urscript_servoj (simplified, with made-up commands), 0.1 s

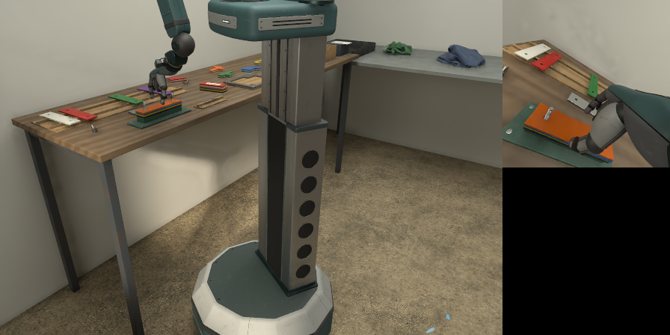R joints 61 66 132 -59 14, 268 -323 924, 17 -1 -98, 31 -95 6, 35, tips 14 12 124, 15 81 125, 6 44 74. Torso joints 881. Base. Camera 521 1060 1325, -37 -81 -45, -91 41 -1
servoj([1.0585, 1.1513, 2.3049, -1.0377, 0.2485])
rq_move(162)
set_thumb([0.014, 0.012, 0.124])
set_index([0.015, 0.081, 0.125])
set_middle([0.006, 0.044, 0.074])
set_torso([0.881])
set_base([0.000, 0.000, 0.0000])

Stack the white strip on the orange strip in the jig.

servoj([0.9879, 1.0869, 2.2866, -0.9941, 0.0886])
rq_move(161)
set_thumb([0.015, 0.012, 0.124])
set_index([0.015, 0.082, 0.125])
set_middle([0.006, 0.043, 0.074])
set_base([0.000, 0.000, -0.0005])
